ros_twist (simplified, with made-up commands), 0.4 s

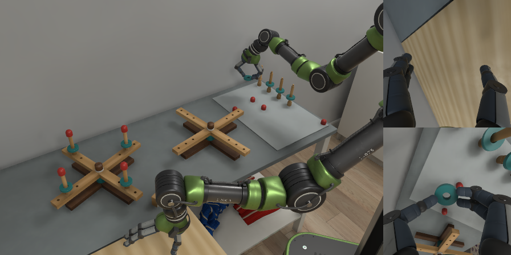R 571 -572 120, 0 0 -100, -100 4 0, 31, tips 0 -25 129, 12 23 131, -12 24 131. L 673 472 135, 49 20 -85, -78 -33 -53, 126, tips 0 75 145, 12 -74 147, -12 -74 147. Base. Camera 398 1017 1033, 22 -76 -62, -96 -29 1

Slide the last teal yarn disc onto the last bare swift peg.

right_twist: {linear: {x: -0.079, y: -0.214, z: 0.033}, angular: {x: 0.00, y: 0.00, z: 0.16}}
right_gripper: {position: 0.017}
right_thumb: {thumb_x: 0.000, thumb_y: 0.007, thumb_z: -0.004}
right_index: {index_x: 0.000, index_y: -0.005, index_z: -0.004}
right_middle: {middle_x: 0.000, middle_y: -0.006, middle_z: -0.003}
left_twist: {linear: {x: 0.000, y: -0.001, z: 0.000}, angular: {x: 0.00, y: 0.00, z: 0.00}}
left_gripper: {position: 0.126}
left_thumb: {thumb_x: 0.000, thumb_y: 0.000, thumb_z: 0.000}
left_index: {index_x: 0.000, index_y: 0.000, index_z: 0.000}
left_middle: {middle_x: 0.000, middle_y: 0.000, middle_z: 0.000}
cmd_vel: {linear: {x: 0.000, y: 0.000}, angular: {z: 0.000}}
